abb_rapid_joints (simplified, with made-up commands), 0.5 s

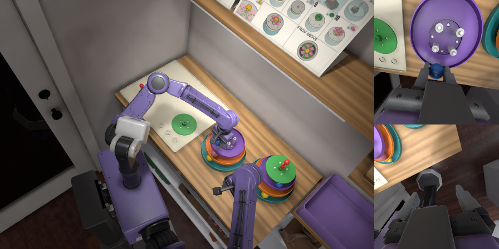R joints 152 52 68 109 2 -132 104, 371 -207 366, 0 0 -100, 0 -100 0, 94. L joints 130 22 53 91 -26 -88 92, 517 97 177, -1 1 -100, 26 -97 -1, 36. Torso joints 742. Base. Camera 5 -383 1367, 29 45 -84, 90 -43 8
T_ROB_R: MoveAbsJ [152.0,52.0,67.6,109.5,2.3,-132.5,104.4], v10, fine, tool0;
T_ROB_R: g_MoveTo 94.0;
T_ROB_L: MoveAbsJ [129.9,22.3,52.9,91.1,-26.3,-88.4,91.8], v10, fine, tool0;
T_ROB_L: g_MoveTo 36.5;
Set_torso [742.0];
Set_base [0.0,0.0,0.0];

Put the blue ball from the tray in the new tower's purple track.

T_ROB_L: MoveAbsJ [127.6,20.4,52.5,89.5,-28.1,-85.5,90.9], v50, fine, tool0;
T_ROB_L: g_MoveTo 31.6;
